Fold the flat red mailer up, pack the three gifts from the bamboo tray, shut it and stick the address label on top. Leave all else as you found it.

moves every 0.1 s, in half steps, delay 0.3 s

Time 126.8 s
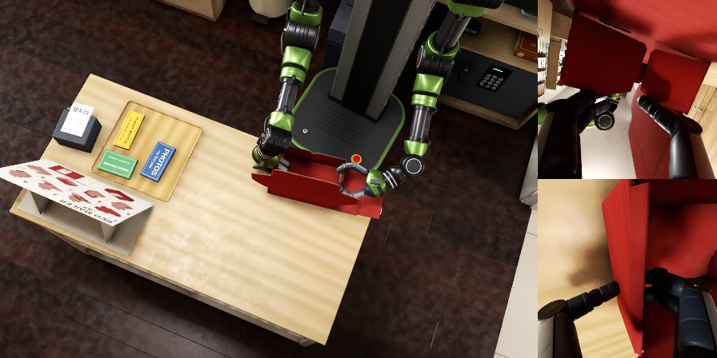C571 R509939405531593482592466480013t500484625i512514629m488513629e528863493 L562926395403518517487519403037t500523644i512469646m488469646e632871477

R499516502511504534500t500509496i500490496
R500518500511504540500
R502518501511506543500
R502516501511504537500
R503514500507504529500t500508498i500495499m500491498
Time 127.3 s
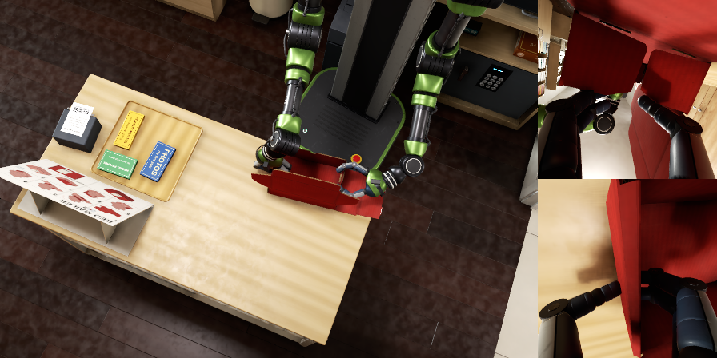C571 R509940405517597485595480477007t500486625i512510628m488509628e530862492 L562926395403518517487519403037t500523644i512469646m488469646e632871477

R503512500506502518500
hold
hold
hold
L500508500
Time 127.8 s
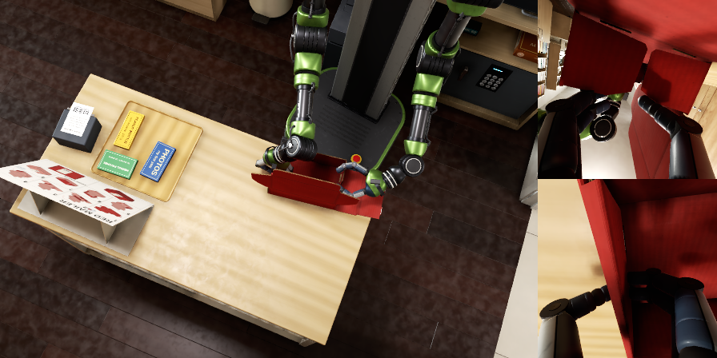C571 R508941405496599490597502474004t500486625i512507627m488508628e533860488 L562926395403518517487519403037t500523644i512469646m488469646e632871477

L500498500
L503484500498500499500
R503508500500500497500 L519460495490500502500
R503504500498500493500t500510495i500495498 L539442490479500504500
R502504501498504493500 L559438491463500501500t500503500
R502504501499508494500 L572448494448500497500
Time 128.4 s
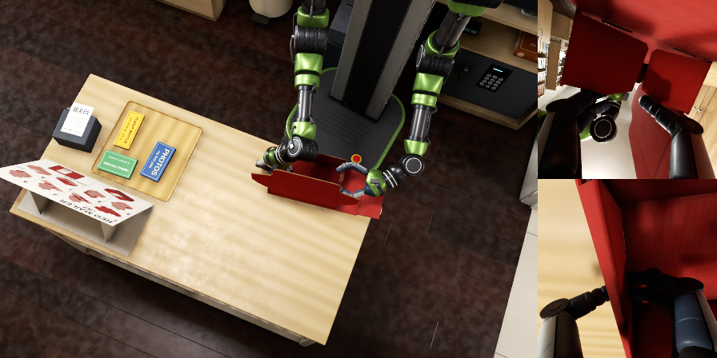C571 R508941405495599491597503474004t500486626i512507627m488507628e534860487 L562926395403518516487519403040t500527645i512470646m488469646e632871477

R500504503501514498500 L579458495437500492500t500501500
R500504503501518498500 L583464496432500491500
R502504501500520500500 L585466494431498490500
R502504501500518500500t500509496i500494497m500490495 L581468496434498490500
L558476498451498494500
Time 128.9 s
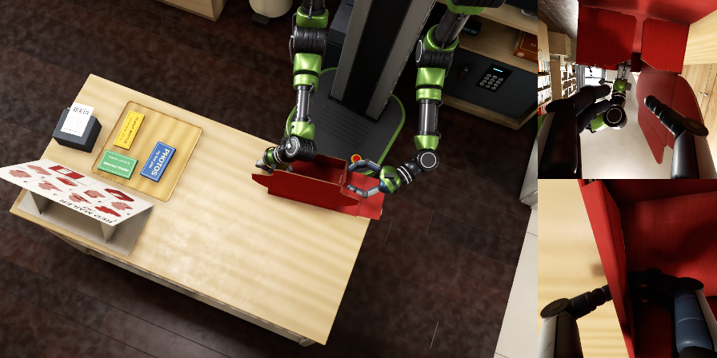C571 R508941404498599490596499472004t500487625i512507628m488508629e533860487 L572916393403523511487496401047t500533645i512469646m488469646e632871484

Rt500510496i500493497m500488494
L512496502488500498500
hold
hold
hold
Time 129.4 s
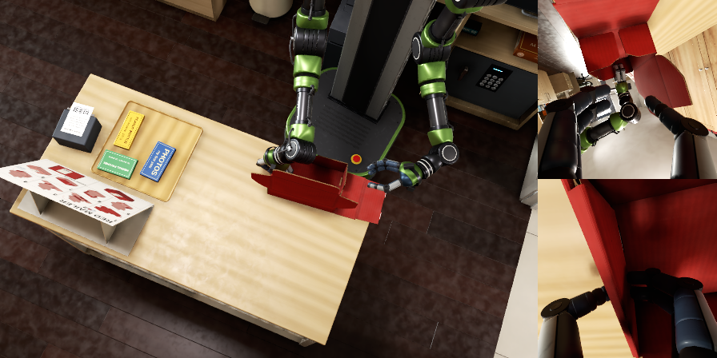C571 R508941404497599490593499463004t500486626i512507628m488509629e533859485 L586911392405531500487459410047t500533645i512469646m488469646e629870488

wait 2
Lt500502501i500497501m500497501
Lt500512503i500487503m500487503
Rm500487492 Lt500527503i500472503m500472503
Lt500536500i500468501m500468501
Li500470497m500470497
Lt500518497i500481497m500481497
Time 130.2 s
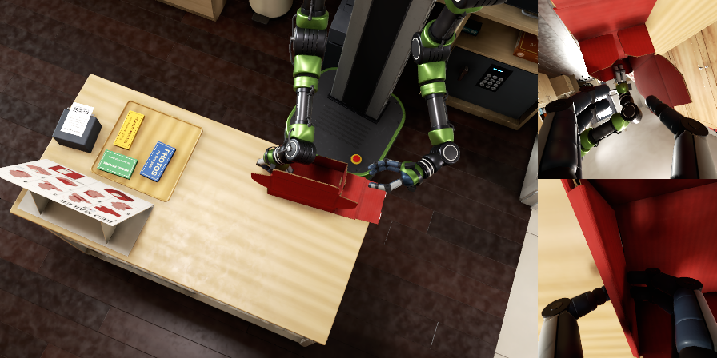C571 R508941404497599490593499463004t500487626i512507628m488509630e533859485 L586911392405531500487458410053t500536647i512466647m488466647e629870488

Lt500508498
hold
hold
R504506501500492500500 L507518498475506474500t500492500i500509500m500508500
R506508499500482500500 L515534491449514448500t500489500i500512500m500512500
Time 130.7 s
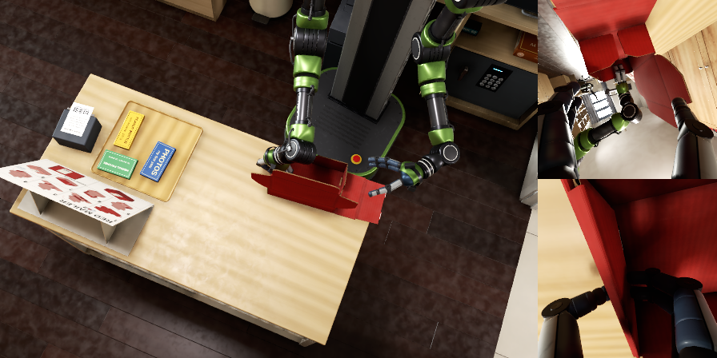C571 R508941404497599490593499463004t500487626i512507628m488509630e533859485 L586911392405531500487458410126t500573646i512427647m488427647e629870488

R507510498500482500500 L527546483426520427500t500489499i500511499
L536546478415526421500t500490499i500510499m500510499
L545540470412530418500t500490500i500511500m500510500
L549530462412532421500t500488500i500512500m500511500
L549516455411536422500t500488500i500512500m500512500
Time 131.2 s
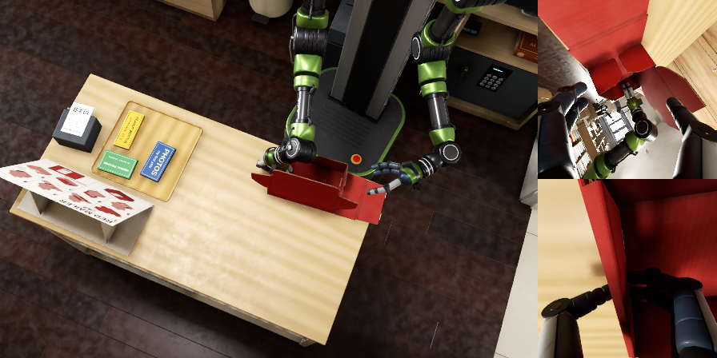C571 R508941404497599490595499469004t500487626i512507628m488507629e533860486 L589916390416553495468442425108t500563646i512439647m488438647e629870488

L550506451410540424500t500489498i500512496m500511498
L546496447410544427500t500489493i500512491m500511494
L543486444412546428500t500488488i500513485m500512488
L534478443412550431500t500487486i500510488m500513486
L527470442411554432500t500495499i500502500m500503499
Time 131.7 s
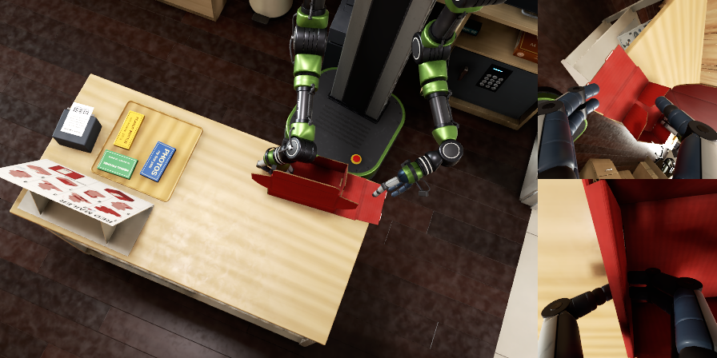C571 R509941404497599490596499470004t500486626i512507628m488507629e533860486 L598922383445579472427439470077t500548645i512454646m488453646e630870487

L517464444412560434500t500499497i500501497m500501497
L509460448415564436500t500498499i500502499m500501499
L498460455417568437500t500490494i500508495m500508495
L490460461418570439500t500498497i500499500m500501498
L480464468420574443500t500495497i500504498m500504498
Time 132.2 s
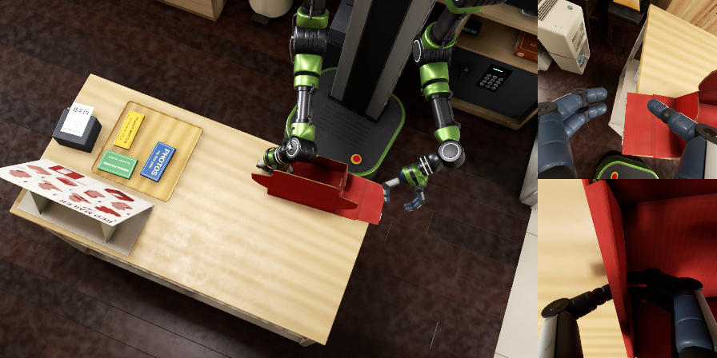C571 R509941404497599490596499470004t500486626i512507628m488507629e533860486 L605917370467570436406485532051t500535635i512467634m488466636e630871485

L473468476422576444500t500503499i500498500m500499498
L467476483426582445500i500499499
L464482491428584446500
L462492502432588447500
L463502511435592447500
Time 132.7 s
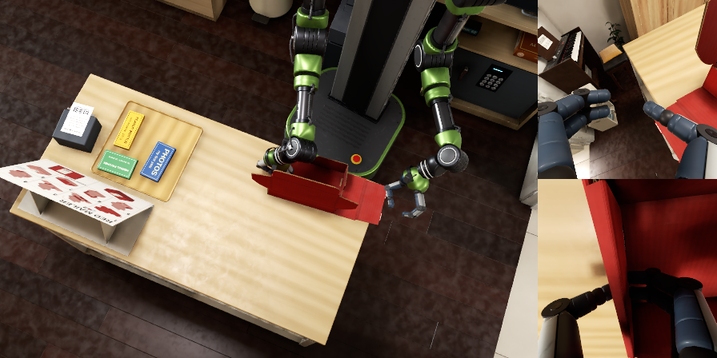C571 R509941404497599490596499470004t500486626i512507628m488507629e533860486 L603910363457547423432540562040t500529630i512471631m488471632e631871480

L466514519439596448500
L470524524444598449500
L478532531447600451500
R503508503501500498500 L488542537451602452500
R500506503499500486500 L500550541457606452500
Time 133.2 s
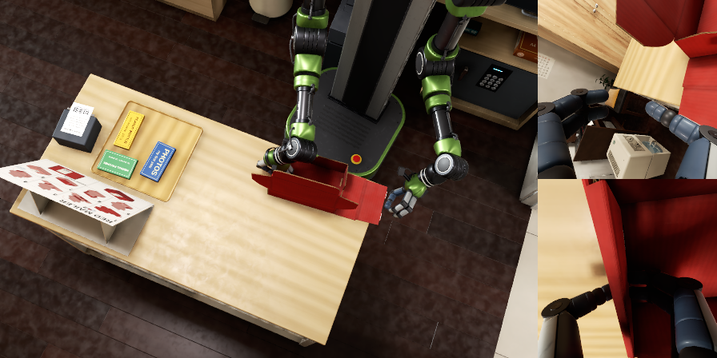C571 R509941404497599490596499470004t500486626i512507628m488507629e533860486 L595909363426534442498585552045t500531630i512469631m488470631e632871474

R495506503494500472500 L513556544461608453500
R491504505489500460500 L529558544467610452500
R488502506486500457500 L540562543473606454500
R487500507486500457500t500508497i500492495 L533578532481578466500
R488500508486500460500 L519594521491546480500
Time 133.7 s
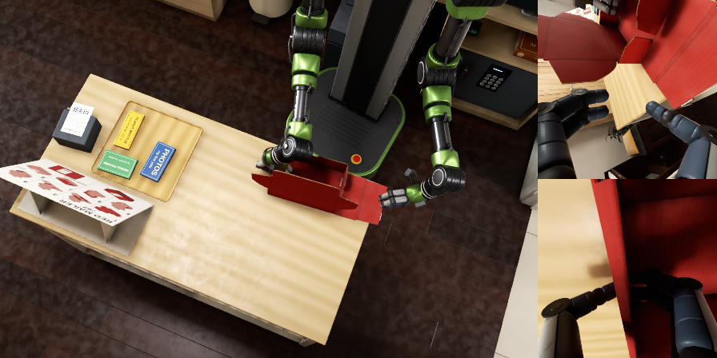C571 R509941404505599488595491471003t500487626i512507628m488508629e532860487 L593918371414549487548587506045t500531630i512469631m488470631e632871465

R491500508491500470500 L507590511
L502572507
Rt500506498i500490493 L500544503498502499500
L500522503
hold
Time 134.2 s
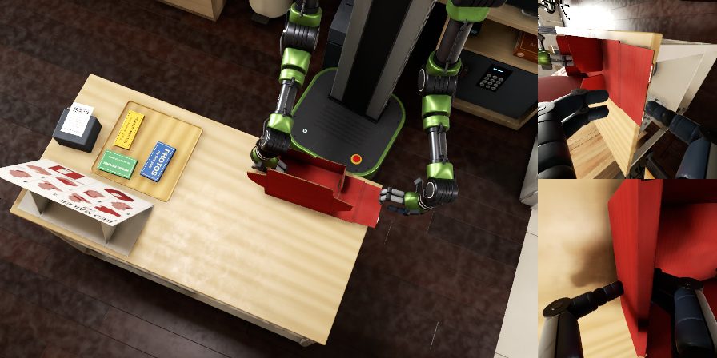C571 R507940404529594480590466472003t500488625i512509629m488508630e527862492 L598935377424563516559577474045t500531630i512469631m488470631e631870458

hold
hold
hold
R500502503 L470498496498504499500
L441498490500508500500
R500502503500500503500t500506499m500487490 L427498495500508500500
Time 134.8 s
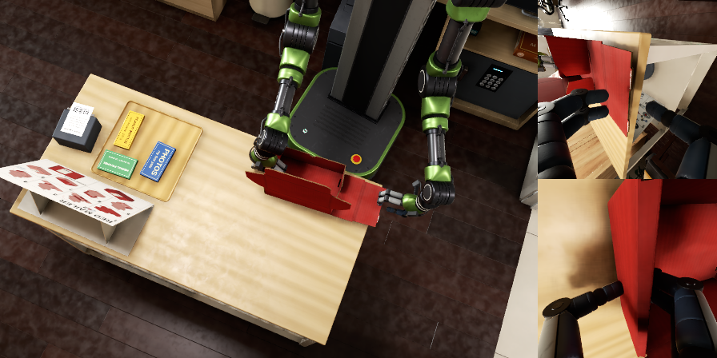C571 R507940404531593480589464472003t500488625i512509629m488508630e527862492 L598939377424563516559577474045t500531630i512469631m488470631e631870457

R503504503502500510500 L432498504500506500500
R506508502506500521500 L454494509
R510512500509500530500 L474490510
R513514500512500539500 L488486506
R516518500514500543500 L495478503
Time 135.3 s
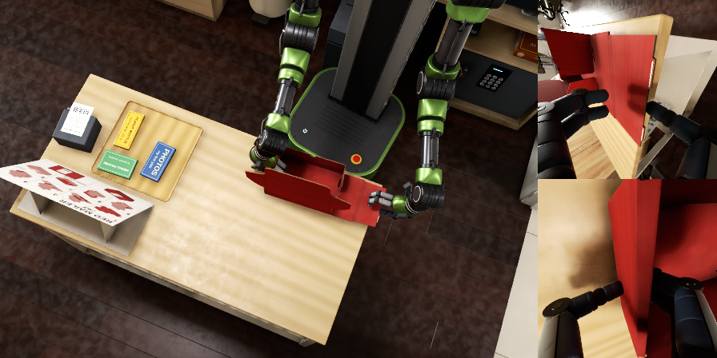C571 R507940404530593480589465472003t500488625i512508629m488508630e527862492 L591939376425564519558576472045t500531630i512469631m488470631e629869454

R517520498514500543500 L489450504500500503500
R518522500513500541500t500509496i500493497m500491496 L478420508502500504500
R516522500509498530500 L460396514502502507500
R512520502506498518500 L444388521504502508500t500499499
L426394527504502511500
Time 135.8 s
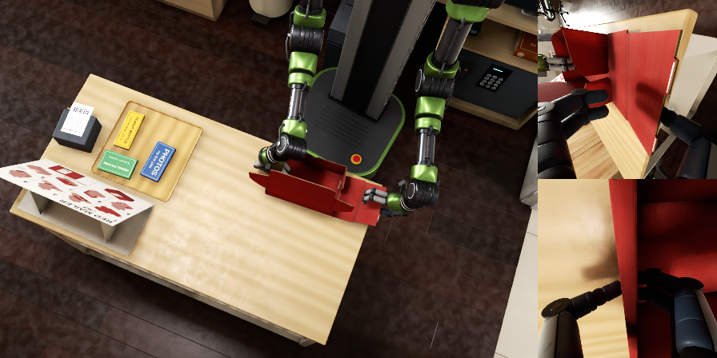C571 R508941404506599488595490470003t500487625i512507627m488507628e531860488 L586935377425564519558576471045t500532630i512469631m488470631e629869455

L412406532506502512500
L397424537506502515500
L389444541506502512500
L385472543504502511500
L390496540
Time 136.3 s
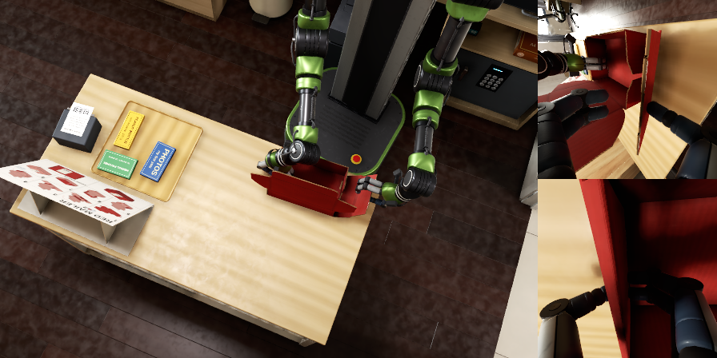C571 R509942403493599491596504471004t500486626i512508628m488507628e534858484 L577917380423560520554579472046t500532629i512469631m488470631e628870458

L405516534500500503500t500499500
L426526527498500499500
L452522518
L474516510
L489508504
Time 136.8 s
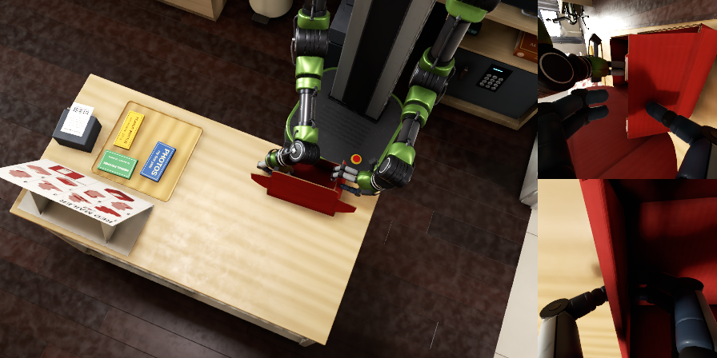C571 R509942403493599491596504471004t500486626i512508628m488507628e534858484 L554910389419554523549583473045t500532629i512469631m488470631e625870459

Lt500500501
hold
hold
L500502500t500499501i500501500m500501500
L509508495500500497500t500495500i500505500m500505500
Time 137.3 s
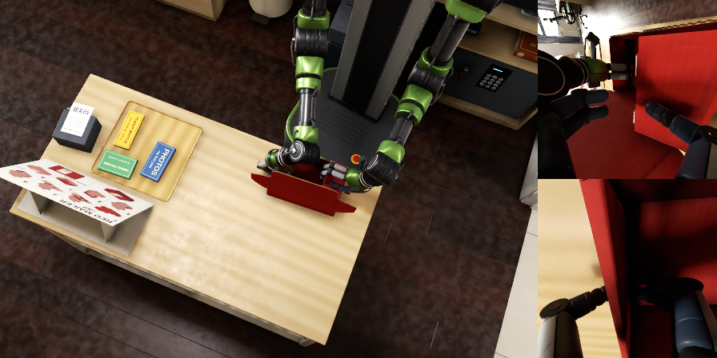C571 R509942403493599491596504471004t500486626i512508628m488507628e534858484 L548913391420555522550583473044t500531629i512469631m488470631e624870460

L517514488500498497500
L524518486t500496500i500505500m500505500
L529518487t500500501i500501500m500501500
L534518487t500497499i500503499m500503499
L540518486500500503500t500494498i500505498m500505498
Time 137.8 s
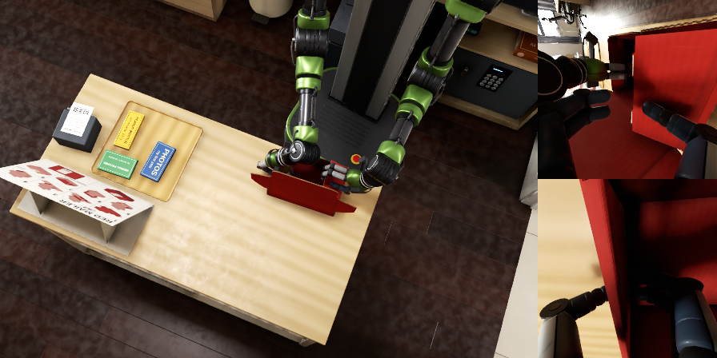C571 R509942403493599491596504471004t500486626i512508628m488507628e534858484 L549914390420556522550582473036t500526629i512473631m488473631e624870459

L543520486502500504500t500493497i500506498m500506498
L543524486503500505500t500504502i500501501m500501501
L536534488502500504500t500508504
L529542490t500507503
L517550495t500502501i500498501
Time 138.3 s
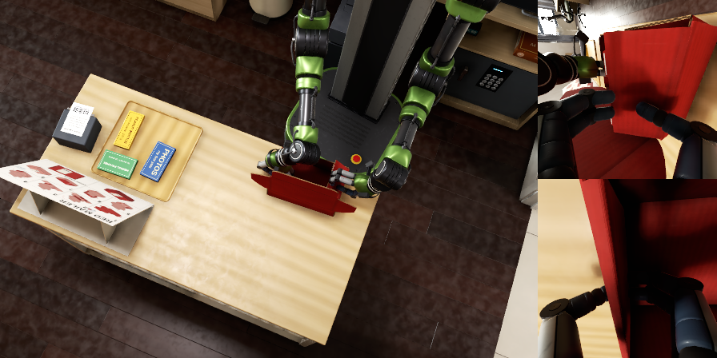C571 R509942403493599491596504471004t500486626i512508628m488507628e534858484 L556917387420556522550582473022t500518626i512478629m488478629e625870459

L507554498m500499500
L500550500
R503518505501500498500 L499546502498500496500
R502514507499500492500 L496536502494498485500
R499510507494500482500 L495526503490498471500i500504500
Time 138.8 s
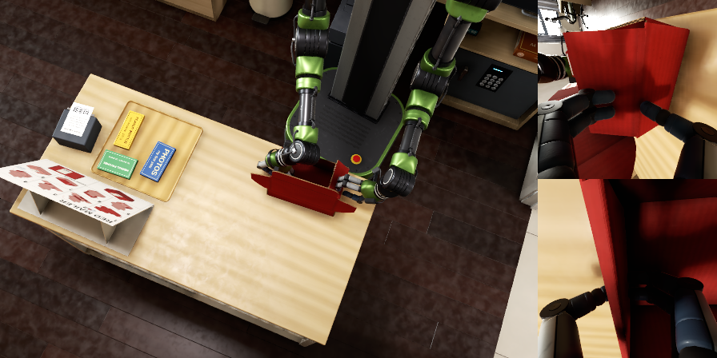C571 R509942403493599491596504471004t500486626i512508628m488507628e534858484 L561925386419554522548584474030t500524629i512476630m488478631e626870458

R496508507492500472500 L492518504486496457500i500506499
R494506508490500468500 L492514504482494452500i500507499m500502500
R492504509489500466500 L490512502482494449500i500507499
R492504509490500468500 L492514504481494451500
R492504509493500477500i500491495m500489494 L493516502482494449500i500506499
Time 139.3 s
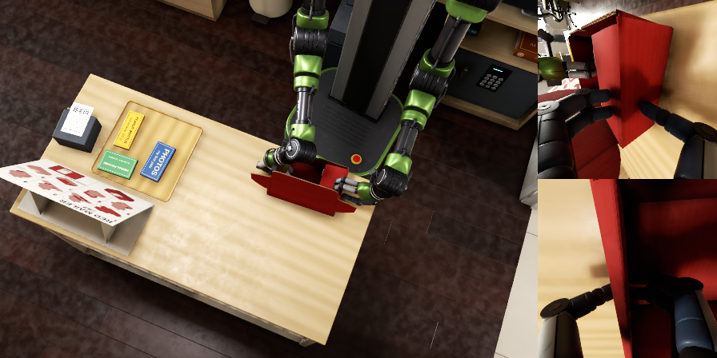C571 R509942403500599489596497471004t500487625i512508628m488507629e533860486 L561932385425563520557577472032t500524629i512473632m488476631e625870458

R494504508 L493518502482494452500i500507499
L496514502488496464500
Rt500506497i500489493m500487492
hold
Li500505499
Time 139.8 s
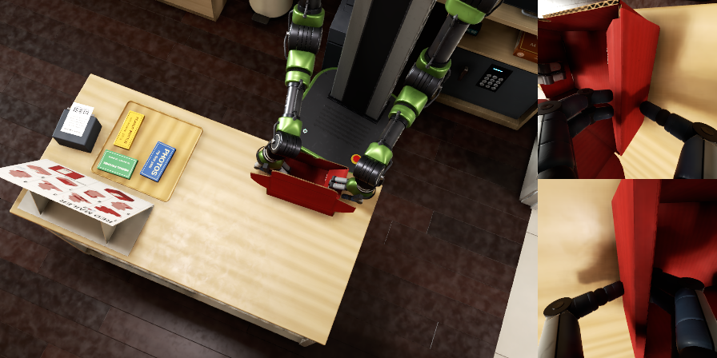C571 R508941404518597483593478471003t500489625i512509629m488509630e530861490 L560935385449585509579551467031t500524629i512476631m488477631e621869458

L500502503
L500502503498500499500
Li500504499
Lt500496500i500503500m500504500
Rt500506498 L502510501497500495500t500495500i500501500m500505500
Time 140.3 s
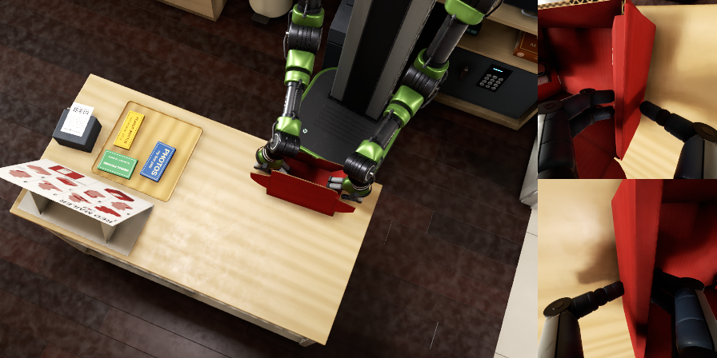C571 R508941404519597483593477472003t500489625i512509629m488509630e529862490 L560936385456590506584543466029t500524629i512478631m488477631e619869458

L503518500496498489500t500495500i500501500m500505500
L504518498494498488500t500495500i500500501m500500499
L507514498496498489500t500495500i500501500m500499500
L508508499496498492500t500495500
L508504499498500493500t500495500i500501499
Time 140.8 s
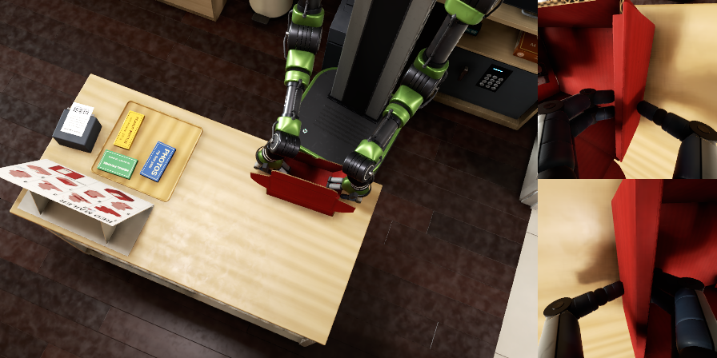C571 R508941404518597483593477472003t500489625i512509629m488509630e529862490 L560937385458591505585541466024t500520629i512478630m488479631e619869458

Rt500505499m500487491 Lt500495500i500501500
L504502501498500496500t500495500i500501500
L503502503498498496500t500500499
L502502501498498493500t500495496i500506497m500506497
L502506501496498486500t500490492i500511495m500511495
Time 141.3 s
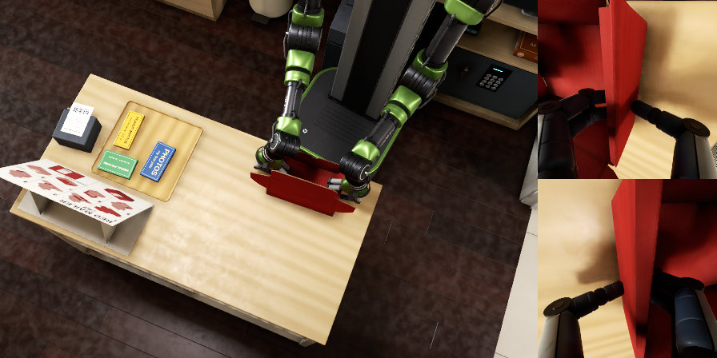C571 R508941404518597483593477471003t500489625i512509629m488509630e529862490 L561938385463593503587535465019t500513629i512476631m488477631e618869457

L502512501492498478500t500487491i500514494m500514494
L502516501488496470500
L503520503486496463500
L503524503487496459500t500490493
L503524503487496456500t500489492
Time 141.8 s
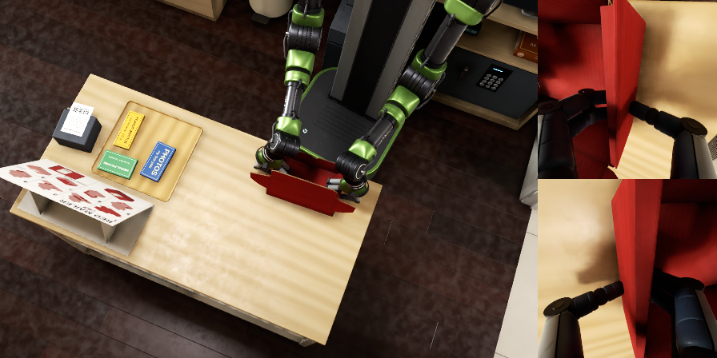C571 R508941404518597483593477472003t500489625i512509629m488509630e529861490 L561939384469595500589529465015t500509627i512477629m488477629e617868457

L503524503489496463500
Rt500505499i500489492m500486490 L506522502490496471500
L506522502
hold
hold
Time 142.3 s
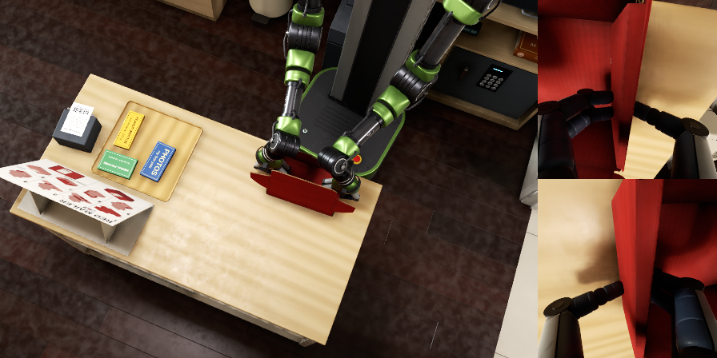C571 R508941404518597483593477472003t500489625i512509629m488508630e529861490 L561939384492599492594505466018t500511627i512476628m488477629e610866453

hold
L506516502503502503500
L506512502506502512500
L506508502508502519500
L506502502508504522500
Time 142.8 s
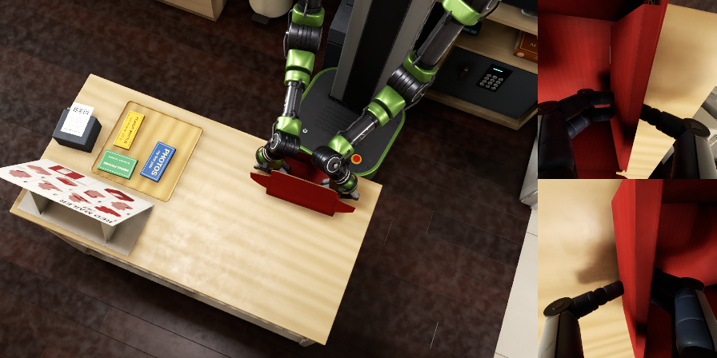C571 R508941404518597483593477472003t500489625i512509629m488508630e529861490 L561940384497599489595499467018t500512627i512476628m488477628e608866453

Rt500504500i500488492 L506500502510504529500
L505498504512504533500
L503496503512504536500
L503496503510504532500t500490495i500514494m500514494
L502500501503502515500
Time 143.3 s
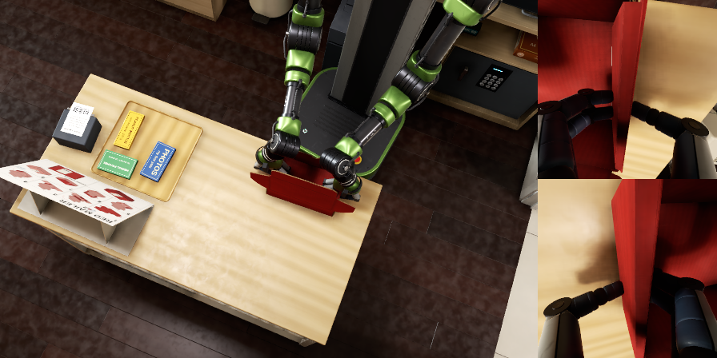C571 R508941404518597483593477471003t500489625i512509629m488508630e529862490 L561940384484599495593513466016t500510626i512476630m488477630e612867455

L502506501497500495500t500492497i500514493m500514493
L500510503492498475500
L500514503488496464500
L500516503487496459500
L502518501486496457500
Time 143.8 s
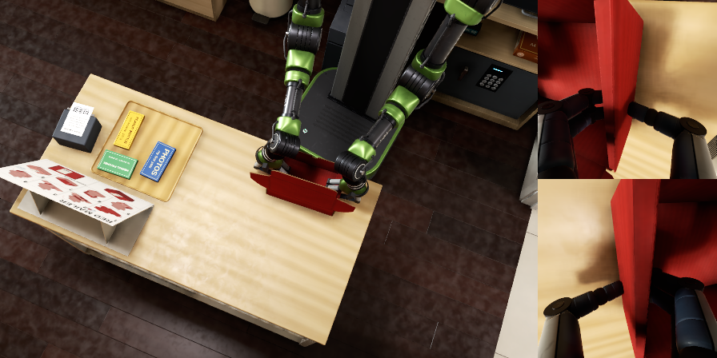C571 R508941404518597483593477471003t500489625i512509629m488508630e529862490 L561940385469595500589529466014t500508625i512476631m488477631e617868457

L502518501488496464500t500490494i500513496m500513496
L504520501490498474500
L504520501494498482500
hold
hold
